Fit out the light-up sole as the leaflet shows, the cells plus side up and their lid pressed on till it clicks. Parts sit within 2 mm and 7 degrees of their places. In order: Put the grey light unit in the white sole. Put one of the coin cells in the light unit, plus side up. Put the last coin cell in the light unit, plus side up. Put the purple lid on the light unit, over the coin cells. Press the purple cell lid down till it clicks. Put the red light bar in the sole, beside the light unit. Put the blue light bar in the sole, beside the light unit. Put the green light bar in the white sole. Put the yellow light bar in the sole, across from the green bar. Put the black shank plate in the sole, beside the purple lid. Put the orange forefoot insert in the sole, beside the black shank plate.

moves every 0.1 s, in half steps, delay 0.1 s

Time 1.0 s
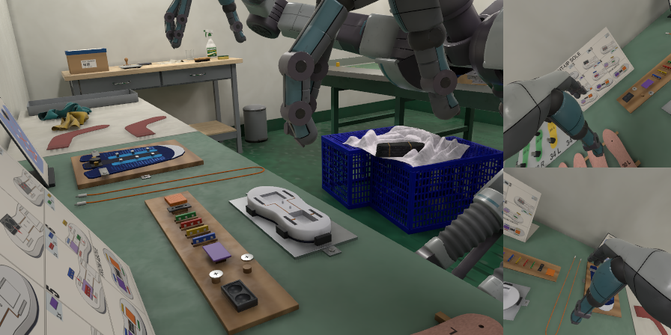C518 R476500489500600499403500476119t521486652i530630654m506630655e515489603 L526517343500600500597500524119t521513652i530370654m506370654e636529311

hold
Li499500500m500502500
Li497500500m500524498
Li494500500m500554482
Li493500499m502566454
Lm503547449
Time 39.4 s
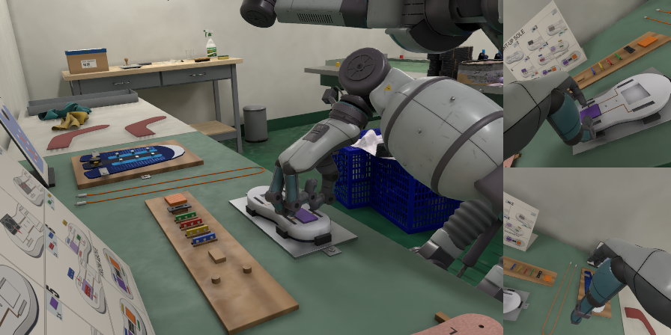C518 R476475489500600499403500476119t521486652i530630654m506630655e510480595 L518575417496600500587503550015t524467634i525417636m509446589e605563341

L500500502t500495500i501505500
hold
Li501505500
Li500505500
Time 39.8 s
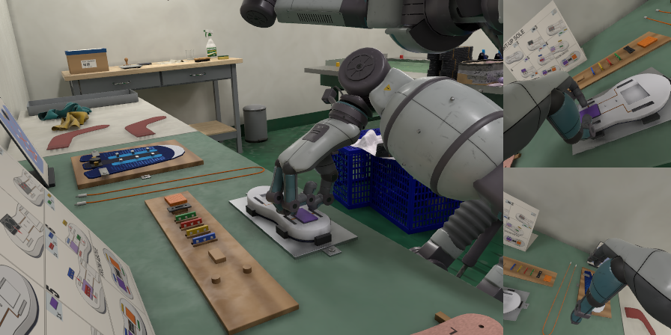C518 R476475489500600499403500476119t521486652i530630654m506630655e510480595 L518575417496600500587503550009t524463634i526421635m509445593e605563341

L501500502498500500500t500499500i500505500
L501502502t500498500i500505500
L502504500t500496500i501505500
L500508498t500496500i501505500
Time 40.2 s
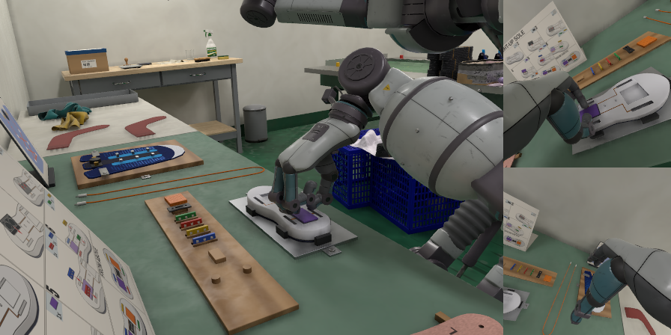C518 R476475489500600499403500476119t521486652i530630654m506630655e510480595 L518576418496600499587504550005t524461634i527427635m509445593e604563341

L500510500t500495500i501505500
L500512500t500496500i500504500
L500514500t500495499i500503500
L500522500t500496500
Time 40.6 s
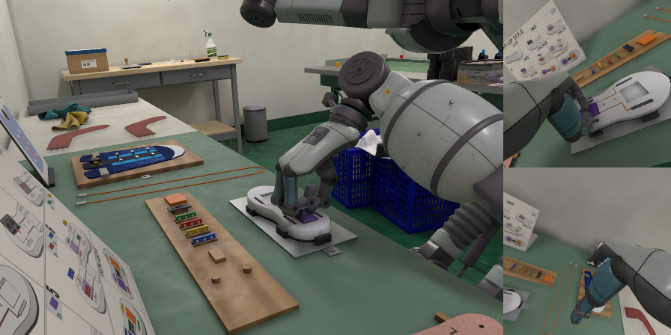C518 R476475489500600499403499476119t521486652i530630654m506630655e510480595 L518577417496600499587504550000t524456633i528433635m509445593e605563341

L500530500t500496500
L500536500t500497501
L500542500t500497501
L500548500e515504498
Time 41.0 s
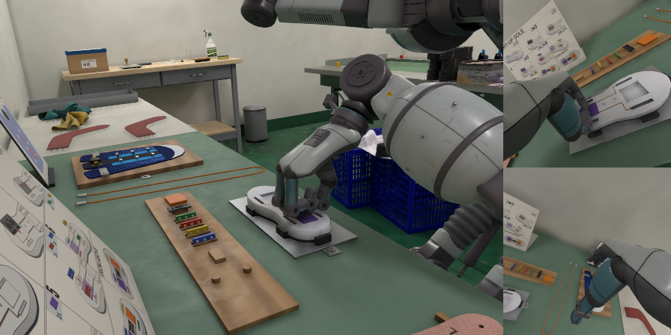C518 R477475489500600499403499476119t521486652i530630654m506630655e510480595 L518578418495600500587504550000t524453632i528435634m509445593e606564341

L500554500
L500558498
hold
Li499497503
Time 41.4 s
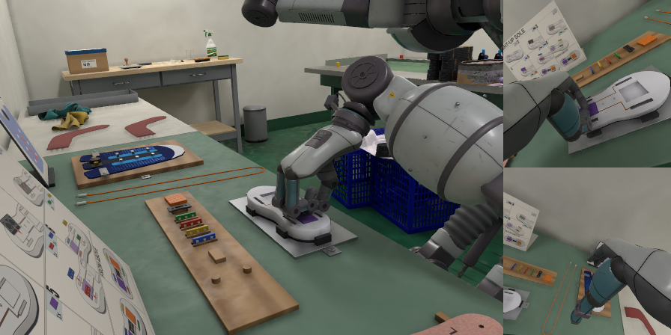C518 R477475490499600499403499476119t521486652i530630654m506630655e510480595 L518578418494600500586505550000t524451631i528434633m509445593e607563341

Lt500499503
Lt501500501i500502501
L497552497t502495499i501507499m500500498
L497538497t501501501i500500501m500500499
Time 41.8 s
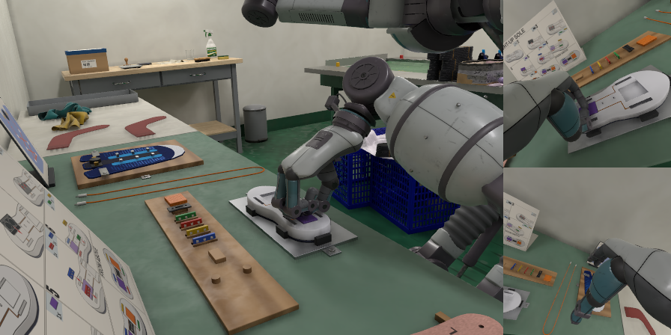C518 R477475490499600499403499476119t521486652i530630654m506630655e510480595 L518579418493600500586506550000t524450629i528433631m509445593e607563341

L500518500t501512504i498487504
L500502500t500521505i496478505m500500501
L500486500t500523506i496476505
L502476500t500521505i497480503
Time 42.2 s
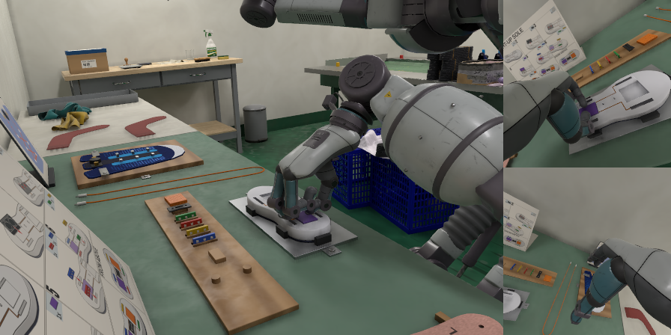C518 R476475489500600499403500476119t521486652i530630654m506630655e510480595 L518578417496600500587504550002t524457630i527425632m509445592e606564341

L498472501t500512501i499494500
L483474502t500502499i500501500
L464478505t500497499e460490511
L435482511500502498500e444492519
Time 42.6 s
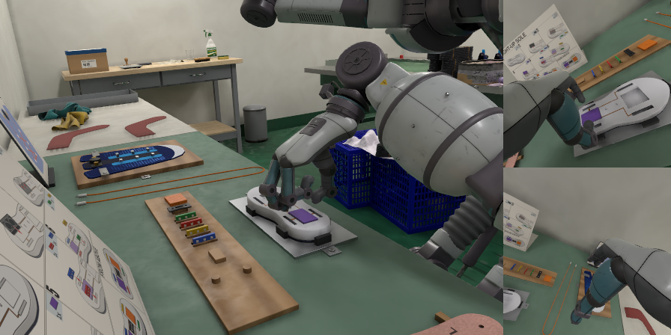C518 R476475489500600499403499476119t521486652i530630654m506630655e510479595 L516573418496600499587504550029t524476633i525409635m509445592e602563342

L414486514500504498500t500498500e433494529
L403492515500504498500e432496534
L400496514500504500500e434494535
L400500514500504500500e437494536
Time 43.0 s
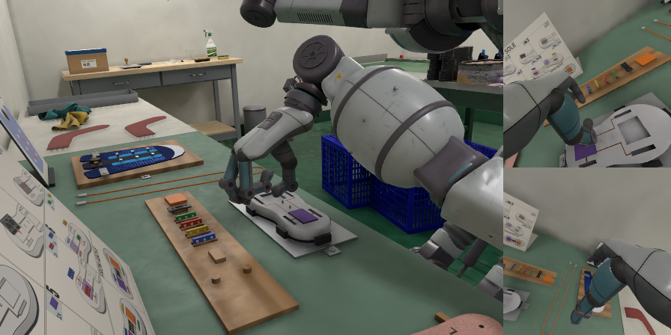C518 R476475489500600499403499476119t521486652i530630654m506630655e510479595 L498570421498600500588502548026t524474633i525410635m509445592e589561348

L399502516e439494536
L400504514500504502500e443492537
L406510514500504502500e450492535
L425514510e465496526
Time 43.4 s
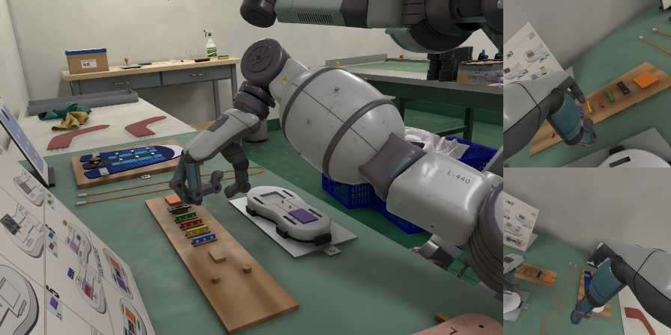C518 R476475489500600499403499476119t521486652i530630654m506630655e510479595 L477570424499600499589501545026t524473633i525410635m509445592e575560356

L451518508500502502500
L474518504
L494518500
L500512498501500502500
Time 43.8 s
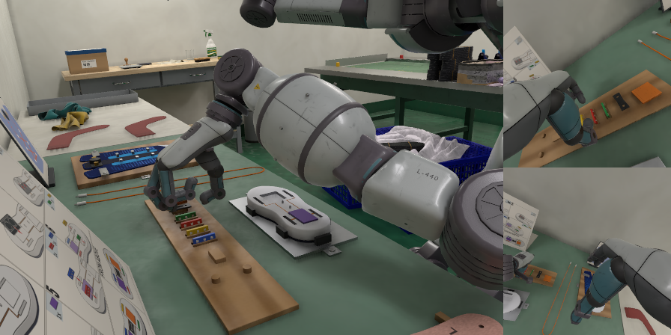C518 R476475489500600499403499476119t521486652i530630654m506630655e510479595 L467574425499600499590501544026t524473633i525410635m509445592e569559361

hold
L500500500
hold
L500502500
L500514500
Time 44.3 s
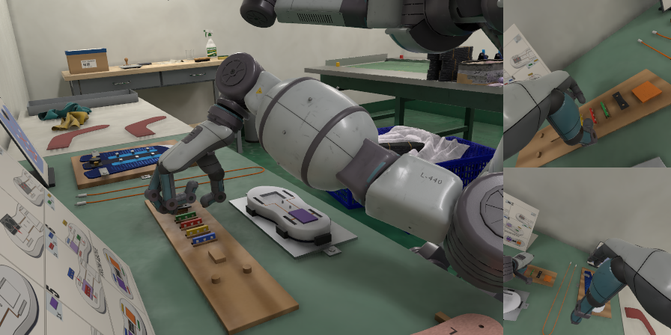C518 R476475489500600499403499476119t521486652i530630654m506630655e510480595 L467575425498600500590501544026t524473633i525410635m509445592e570560360

L500526500
L500528500
L500522500
L502514500
